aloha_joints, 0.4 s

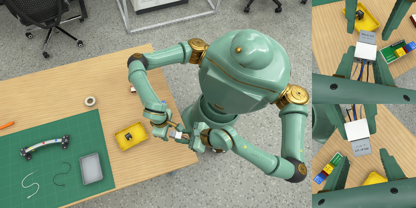R joints 119 36 -80 89 155 -121 -6, 532 -137 186, -8 25 -96, 96 29 -1, 55. L joints 104 23 -72 106 103 -67 -151, 518 -85 182, 22 -74 -64, -96 -28 -1, 31. Torso joints 200. Camera 784 -22 1035, -36 -25 -90, -56 83 -1
[1.811, 0.400, -1.261, 1.846, 1.799, -1.173, -2.639, 0.29, 2.069, 0.623, -1.403, 1.559, 2.702, -2.110, -0.112, 0.50, 0.200]

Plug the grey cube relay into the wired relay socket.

[1.826, 0.353, -1.290, 1.820, 1.713, -1.165, -2.532, 0.19, 2.131, 0.862, -1.432, 1.642, 2.761, -2.159, -0.039, 0.54, 0.200]
